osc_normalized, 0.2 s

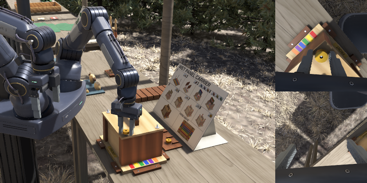R 269 -372 1141, 0 0 -100, 0 100 0, 110. L 466 -145 955, -1 0 -100, -99 13 1, 34. Base. Camera 800 -1221 1629, -24 88 -41, 96 27 2

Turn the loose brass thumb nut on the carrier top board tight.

[0.000, 0.000, 0.000, 0.000, 0.000, 0.000, -1.00, -0.004, 0.004, 0.001, 0.004, -0.011, 0.545, 1.00, 0.000, 0.000, 0.000]
